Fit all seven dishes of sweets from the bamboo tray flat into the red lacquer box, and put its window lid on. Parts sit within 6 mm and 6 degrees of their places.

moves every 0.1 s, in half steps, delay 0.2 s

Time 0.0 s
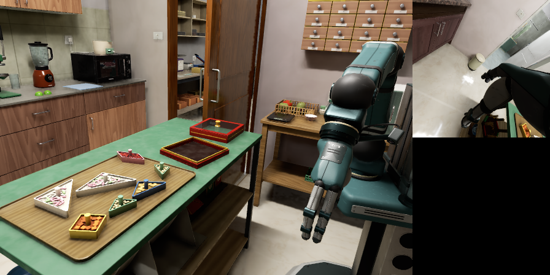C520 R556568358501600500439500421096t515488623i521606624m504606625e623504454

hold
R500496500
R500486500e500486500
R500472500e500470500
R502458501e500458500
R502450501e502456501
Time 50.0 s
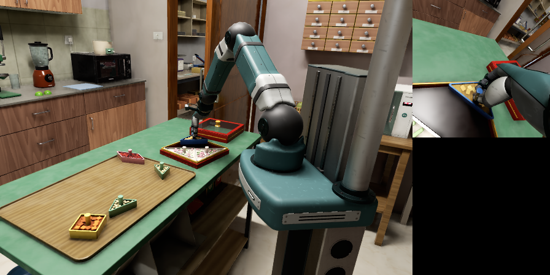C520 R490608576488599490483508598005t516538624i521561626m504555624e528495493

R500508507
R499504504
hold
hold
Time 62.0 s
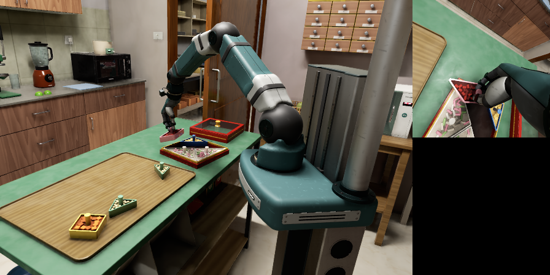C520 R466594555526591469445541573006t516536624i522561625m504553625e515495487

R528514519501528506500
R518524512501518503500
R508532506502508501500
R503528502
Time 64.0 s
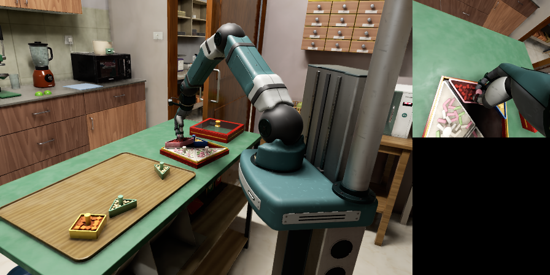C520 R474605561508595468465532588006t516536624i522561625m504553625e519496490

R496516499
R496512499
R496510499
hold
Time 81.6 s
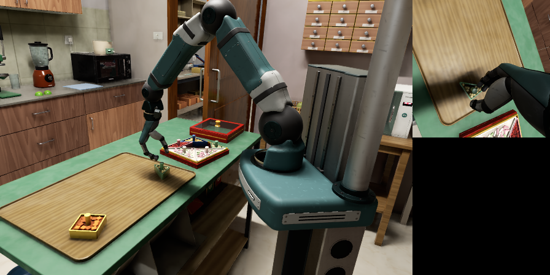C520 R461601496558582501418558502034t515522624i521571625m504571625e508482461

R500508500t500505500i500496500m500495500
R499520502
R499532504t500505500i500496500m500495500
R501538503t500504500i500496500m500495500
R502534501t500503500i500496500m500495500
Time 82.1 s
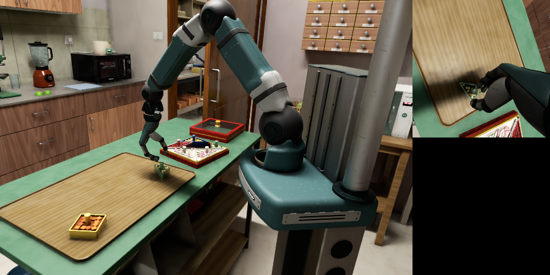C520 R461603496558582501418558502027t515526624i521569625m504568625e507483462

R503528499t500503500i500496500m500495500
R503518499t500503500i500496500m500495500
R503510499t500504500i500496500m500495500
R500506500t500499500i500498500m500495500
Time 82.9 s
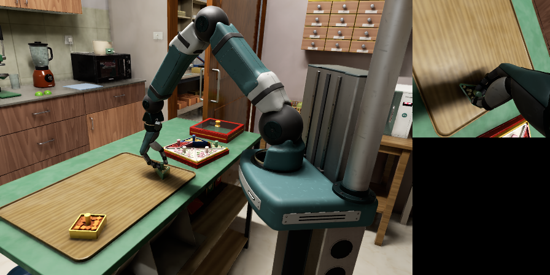C520 R461611497558582501418558502014t515529625i521560625m504556625e503487465

R498500499t501512497i500495498m500499498
R493500500500498500500t501514496i500493498m501498498
R487496501t501510498i500495499m501498499
R484492501500498500500t500510497i500494498
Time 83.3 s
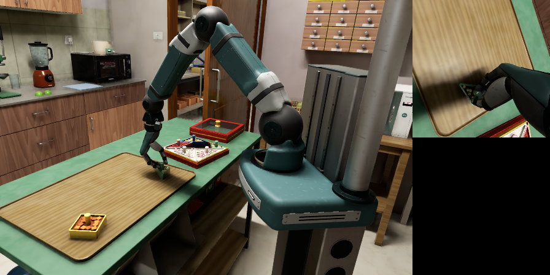C520 R461611497558582501418558502011t515530624i521560625m504554625e503487465

R487482501500498500500t500510497i499493498m500498499
R493466500t500510497i499491497m500496498
R497450498504500505500
R499438497508500510500
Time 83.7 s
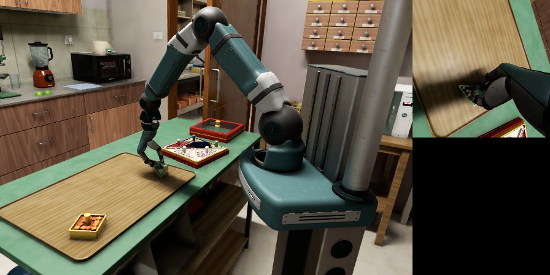C520 R458609497558582502418558501008t515534623i521560625m505554625e503487464

R501438498508500513500t501511497i500490496
R501450498508500513500
R501468498504500508500
R500486500i499490497
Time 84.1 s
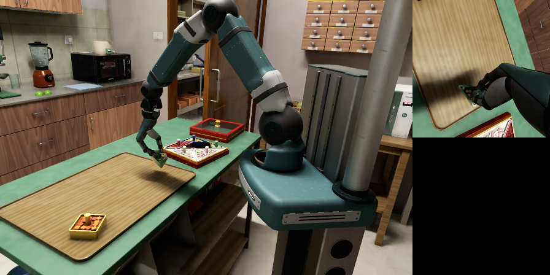C520 R458597497552585506415552503008t515534623i521560625m504553624e510479459

R499496502500500500500
hold
hold
Rt502510497i499489496m500496499
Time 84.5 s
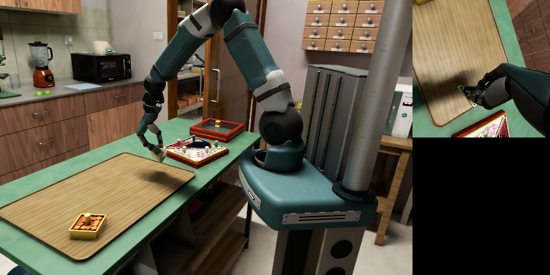C520 R458593497549587508413549504007t515534623i522560625m504553624e513477457

hold
hold
Rm500498499
hold
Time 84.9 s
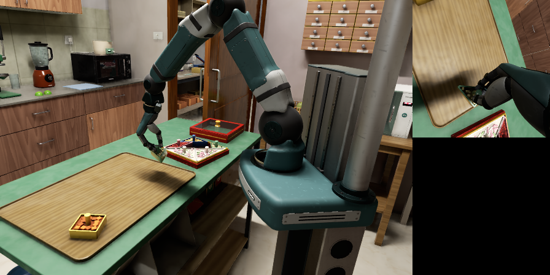C520 R458593497549587508413549504006t516534623i522559625m504551624e513477457

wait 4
R507500515501508503500
R514502529501518503500
R521502544499526504500
R525502556499532504500
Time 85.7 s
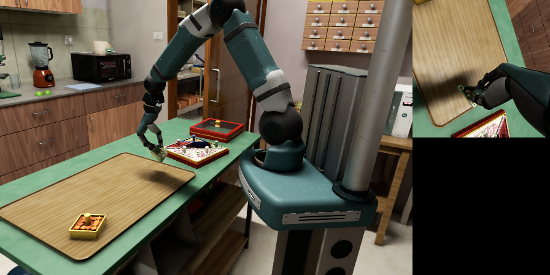C520 R458593498549587507413549507006t516534623i522559625m504551624e514477457

R529500561501536506500
R530500562501536506500
R530500562501536506500
R531500565501536506500
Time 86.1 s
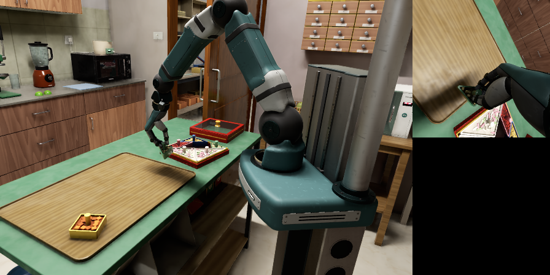C520 R463594508546589495415546527006t516534623i522559625m504551624e516477462

R531500565501536506500
R534500564501536506500
R534500564501534506500
R534500564501534506500
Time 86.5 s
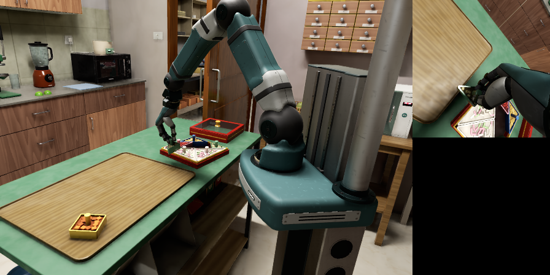C520 R469594521539590484424542549006t516534623i522559625m504551624e519479468

R534498567502536508500
R534498567502536508500
R535500565502536508500
R537500566502534508500
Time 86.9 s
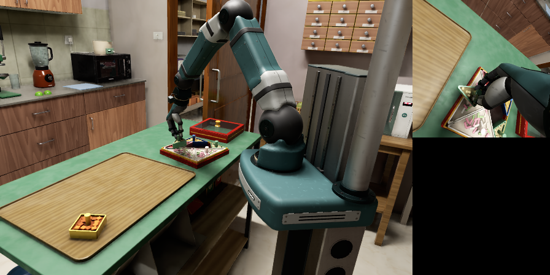C520 R476594535529592475437538568006t516534623i522559625m504551624e522481474

R536500568502534508500
R534500567502534508500
R533506559503530507500
R528514548501524506500
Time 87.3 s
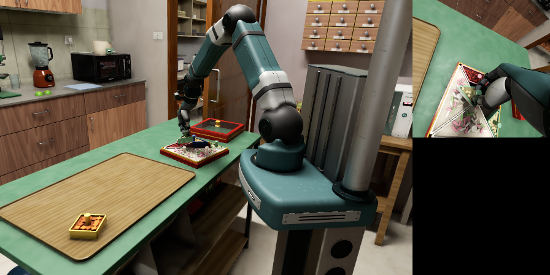C520 R482594549516594469456535583006t516534623i522559625m504551624e525484480

R519524530502516504500
R508530513
R503528502500502500500
R502520501
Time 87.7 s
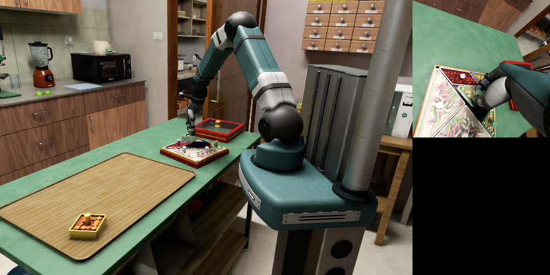C520 R487597560506594468470532590006t516534623i522559625m504551624e527488486

R502510501
hold
hold
R498504499502500501500
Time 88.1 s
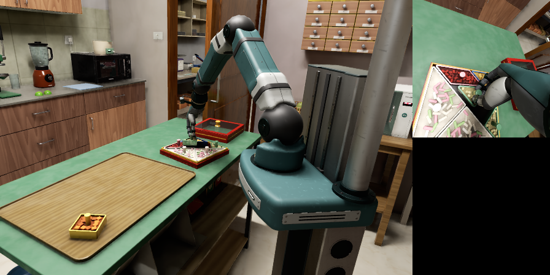C520 R488602560506594468471533590006t516534623i522559625m504551624e526490488

R498510499
R498514499502500501500
R497516501
R497518501
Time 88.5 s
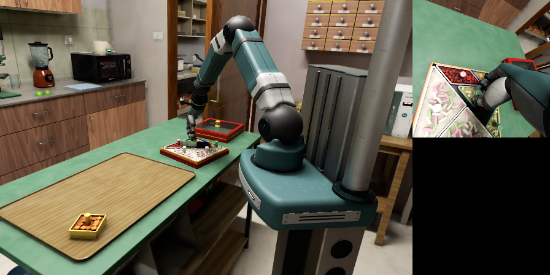C520 R488604560505595468471532590006t516534623i522559625m504551624e526490488

R496516499
R492516497
R491516496
R492512497
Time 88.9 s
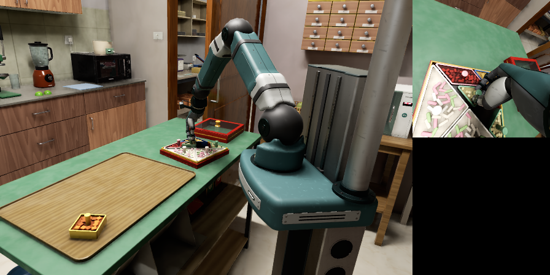C520 R487607560505595469471531590006t516534623i522559625m504551624e525492489

R494508498
R496506499
R498502499500500500500
hold
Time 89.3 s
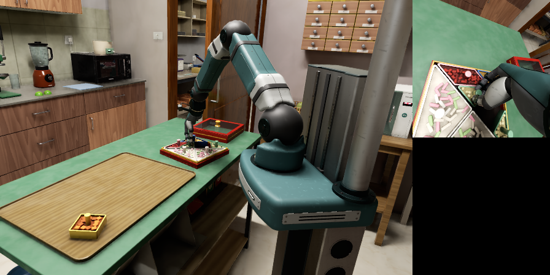C520 R485610559505595469471531590006t516534623i522559625m504551624e524494490

hold
Rt501508498i499492497
R500498500t500503499i500497499m500499500
Rt500499500i500501500m500501500
Rt500497500i500503500m500503500
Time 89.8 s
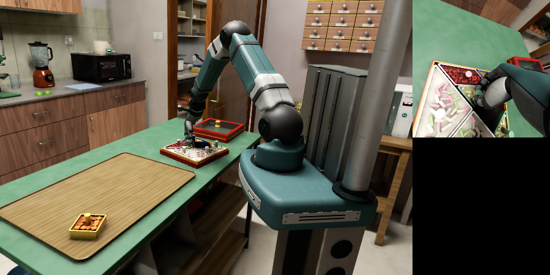C520 R485610559505595468471531590006t516534624i522559625m504551624e524494490

Rt500495500i500505500m500505500
Rt500491500i499508500m500513500
Rt500494500i499505500m500514500
R500490500t500491501i499508500m500516501
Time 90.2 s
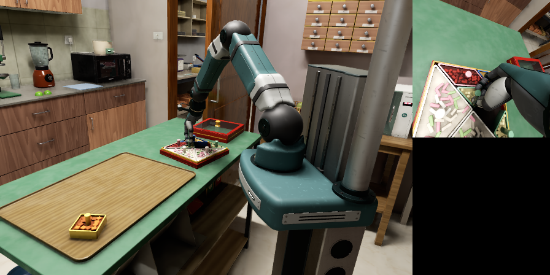C520 R485610559505595469471531590015t515530624i522564625m504556625e524494490

R498476499t500494501
R497460491500498500500
R491444477500496500500
R482444456500490500500
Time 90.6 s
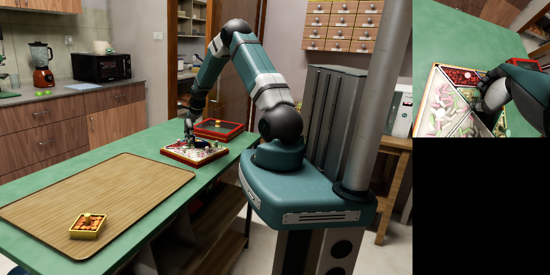C520 R485607559505595469471531590037t515521625i521573625m504573625e524493489

R471454432499484497500
R464468415499480497500
R459482404501478498500
R456494397501476498500
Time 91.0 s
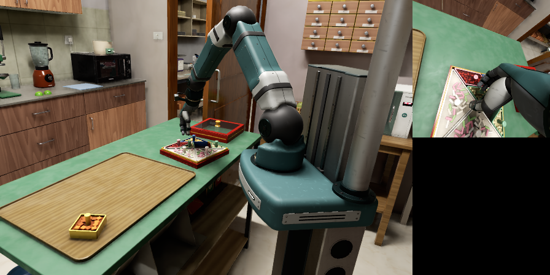C520 R480596548508595470463531587039t515520625i521573625m504574625e525484480

R453498395499474497500
R453500395499472497500
R451500394499472497500
R451500394501472498500
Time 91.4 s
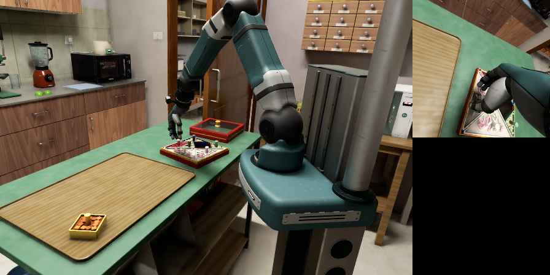C520 R472594526515595473447531579039t515520625i521573625m504574625e523477469

R452500392501470498500
R454500391499470497500
R452500392501468498500
R452502392501468498500
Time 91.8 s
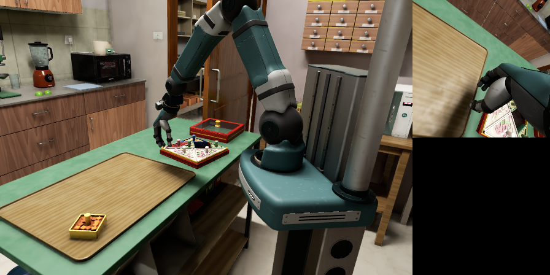C520 R463594504522595477431531566039t515520625i521573625m504574625e521474459

R451500391501468498500
R452500390501468498500
R453500388501466498500
R453500388501466498500
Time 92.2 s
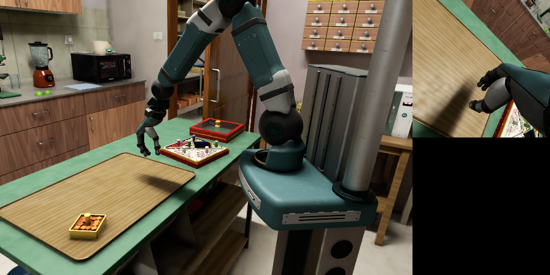C520 R454594482527595484418532547039t515520625i521573625m504574625e519472451

R452500390500466500500
R454500391500466500500
R455500389500466500500
R456500387500468500500
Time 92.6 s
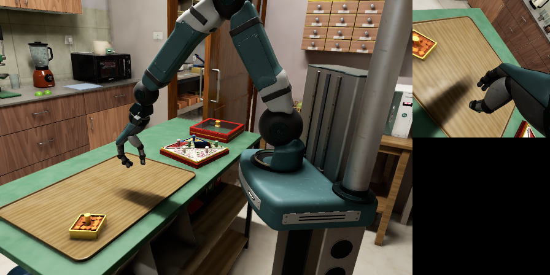C520 R444594460531595493408532525039t515520625i521573625m504574625e515472443

R455500389500468500500
R455504389500468500500
R456508390500470500500
R459514394502472501500
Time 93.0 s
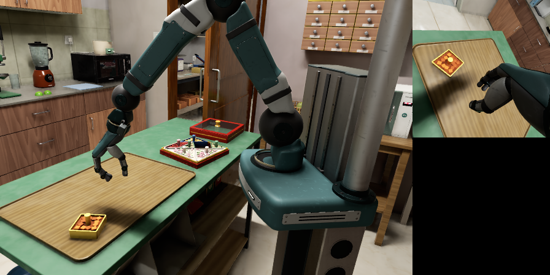C520 R435594437532595502405532502039t515520625i521573625m504574625e510474435

R463522405502476501500
R471526422500480500500
R478522444500486500500
R487514467
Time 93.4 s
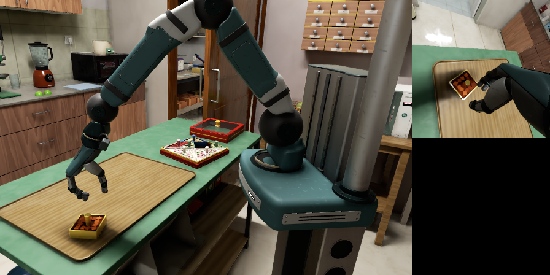C520 R427598417531594510407533483039t515520625i521573625m504574625e503478427

R495506487499498502500
hold
R501500498
hold
